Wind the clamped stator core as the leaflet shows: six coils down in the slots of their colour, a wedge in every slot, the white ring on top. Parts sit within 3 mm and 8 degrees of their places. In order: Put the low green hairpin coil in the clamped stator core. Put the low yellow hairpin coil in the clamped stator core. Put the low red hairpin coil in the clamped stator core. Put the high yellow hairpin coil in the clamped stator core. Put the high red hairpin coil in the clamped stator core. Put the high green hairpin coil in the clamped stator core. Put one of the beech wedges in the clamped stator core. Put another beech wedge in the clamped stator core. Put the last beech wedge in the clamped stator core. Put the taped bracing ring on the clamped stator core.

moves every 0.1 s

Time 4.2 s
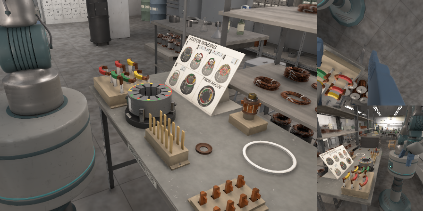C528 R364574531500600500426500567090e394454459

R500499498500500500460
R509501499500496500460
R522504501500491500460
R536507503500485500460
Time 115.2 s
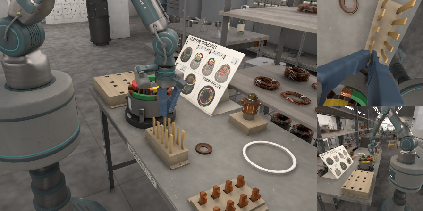C528 R507613449500600500412500452003e450474458

R499448503
R498446510
R497448518
R496454529
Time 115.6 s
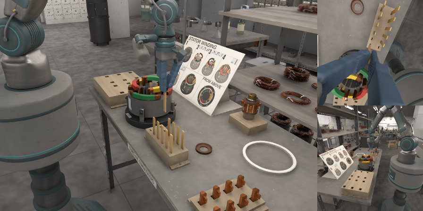C528 R506590455501600500412500452003e437463462

R495461538
R494470546
R494477550
R494483552
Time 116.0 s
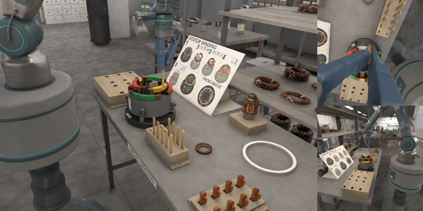C528 R505578475500600499412500452003e428458471

R494487554501499501500
R493494554
R493502553
R494515543
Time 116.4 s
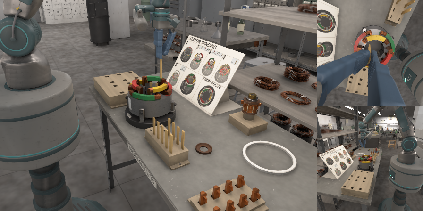C528 R503577498499600499412499452003e426458479

R496526530
R497531515501500500500
R498529505
R498518501
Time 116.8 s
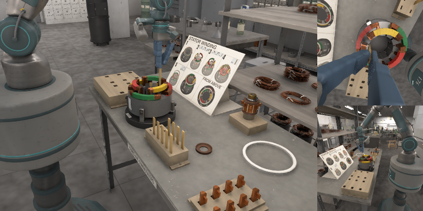C528 R502590504499600500412499452003e433462484

hold
hold
hold
R501501501499501500500
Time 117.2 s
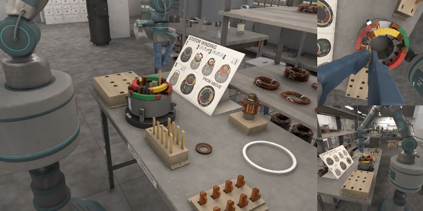C528 R502590504499600500412499452003e434463484

R504503502
R503503502
R500502500
R498503499
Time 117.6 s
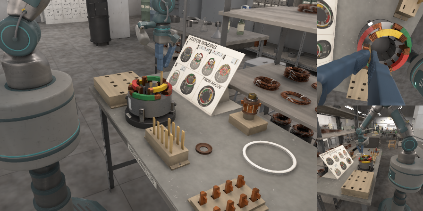C528 R504592504499600499412499452003e436464485

R498504499
R498503500
hold
hold
hold
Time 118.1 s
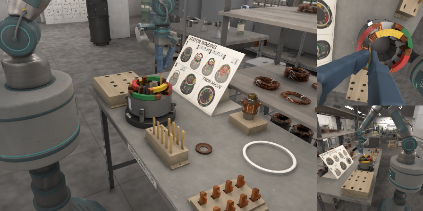C528 R503594504499600499412499452003e437465485

R499512500
R499525500
R499527500
R499519500
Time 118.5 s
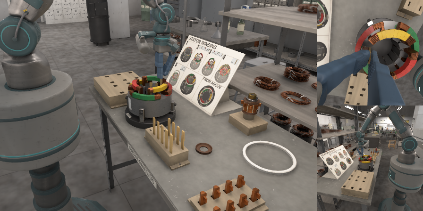C528 R504602504498600499412498452003e442468487

R499509500
hold
hold
R497498499500500500514
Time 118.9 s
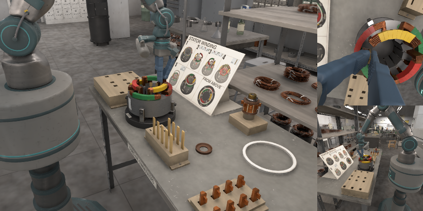C528 R504605504499600499412499452003e443469487

R496496499500500500507
R497489499
R497480498
R498474493
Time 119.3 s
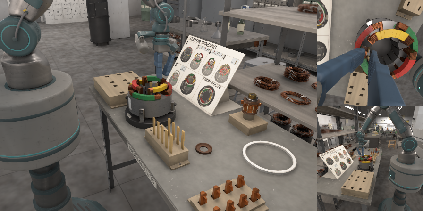C528 R503599504499600499412499452013e440467486

R497473485
R496478469
R495486455
R494495447
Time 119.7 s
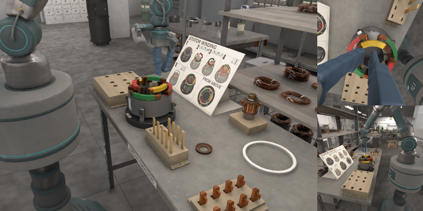C528 R502592488499600500412499452013e434462479

R493501445500500499500
R493505445
R493507445
R494511446
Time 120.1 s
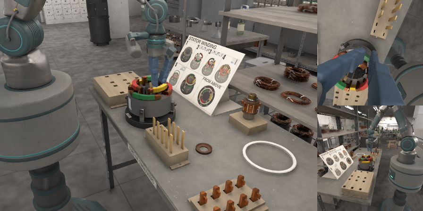C528 R499595464500600500412500452013e433461468

R494516448
R494525453500500500500
R495532460
R497538474
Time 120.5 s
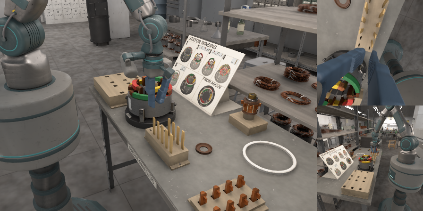C528 R497607445500600501412500453013e439465458

R498541488
R499536497
R500526500
R500513500
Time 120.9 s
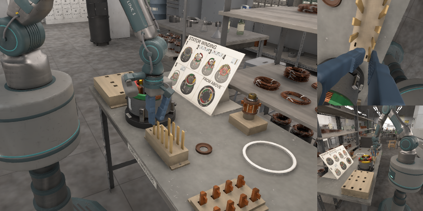C528 R497621444499600501412500452013e449474454

hold
hold
hold
R499499500500500500487
hold
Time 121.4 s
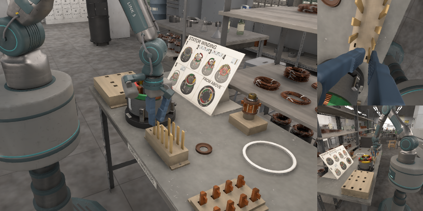C528 R497621444500600500412500452013e450475454

hold
hold
hold
hold
R499496500
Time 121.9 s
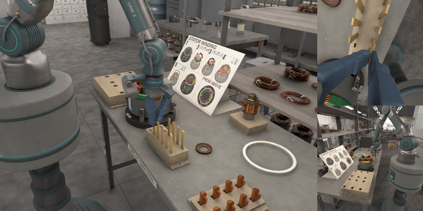C528 R497621444499600500412500452003e450475454

R499485500
R498472500
R498459500
R499450502500501500500
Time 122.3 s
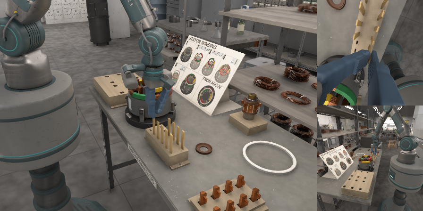C528 R497611444500600500412500452003e442468456

R500448511500503500500
R501451522500506500500
R503459534500509501500
R504466541500511501500
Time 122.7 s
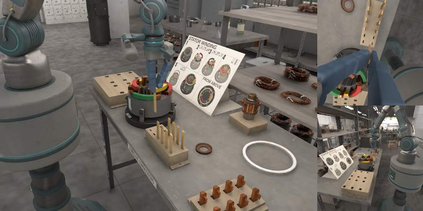C528 R498590453500600500408500460003e430459463

R504473547501513501500
R504477550501514500500
R504480551501514500500
R504484552501514501500
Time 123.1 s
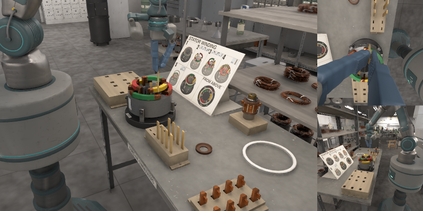C528 R501580474500600499402499479003e425457471

R504490553501514501500
R504499551501514500500
R502512541501511500500
R501524528501507500500
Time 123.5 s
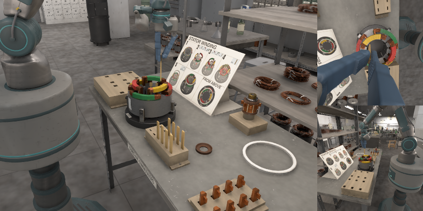C528 R503579494499600500400499499003e428459479

R500529514502504500500
R499528505
R498517500
R499505500500500499500
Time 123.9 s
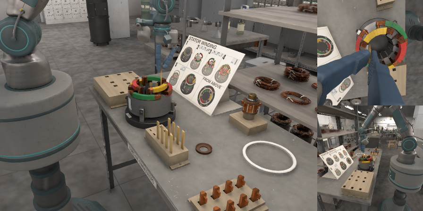C528 R503591498498600501400498502003e435463481

hold
hold
hold
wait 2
R501501499
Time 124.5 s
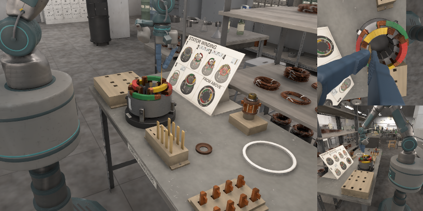C528 R504591498499600501400499502003e435463482

R503502499499501500500
R503503499
R500503500
R498504500
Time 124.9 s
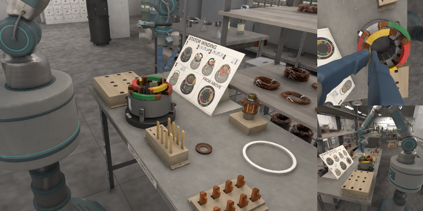C528 R505592498499600500400499503003e437464482

R498504500
hold
R499500500
hold
hold
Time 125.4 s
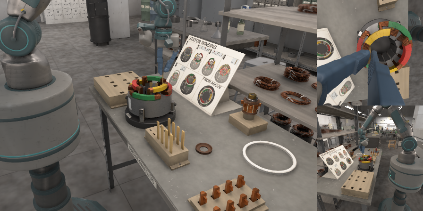C528 R505594498499600500400499503003e437465482

R499512500
R499525500
R499526500
R499518500
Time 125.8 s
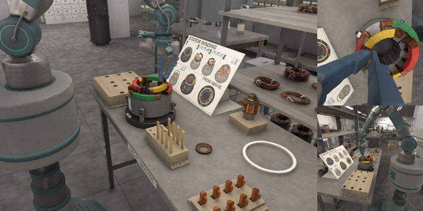C528 R505602498498600500400498503003e442468483

R498509500
hold
hold
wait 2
R497498499500500499514
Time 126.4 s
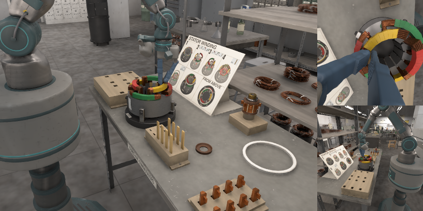C528 R505605498499600500400499503003e444469484

R496497499500500500507
R496490500
R497481500500500500500
R499471500
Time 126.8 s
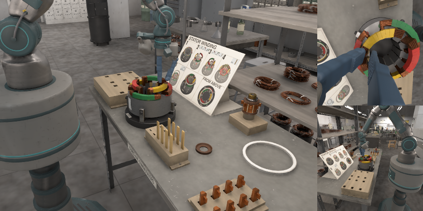C528 R504601498499600500400499503013e441467483

R499467497
R501470488500497500500
R502478477500494500500
R503488464500490500500
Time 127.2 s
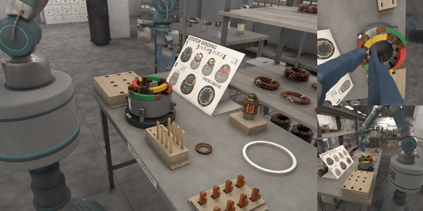C528 R505589493500600501400500499013e434462479

R504496454500487500500
R504503450500487500500
R504507450499487500500
R504510451499486500500
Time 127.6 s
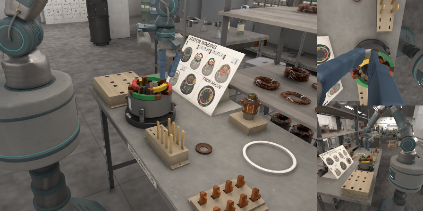C528 R507590472499600501402499479013e436463470

R504513452499486499500
R504517453499487499500
R504521455499488500500
R503528461499490500500
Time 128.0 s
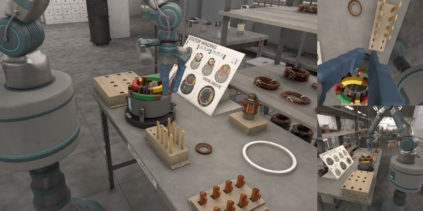C528 R509598451499600501408499460013e441467461

R502535469499492499500
R501539482499495499500
R500538493
R500532500
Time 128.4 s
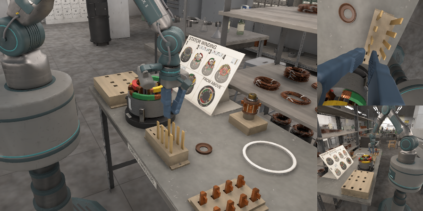C528 R510614442499600500412500453013e451476455

R500523501
R499512501
hold
hold
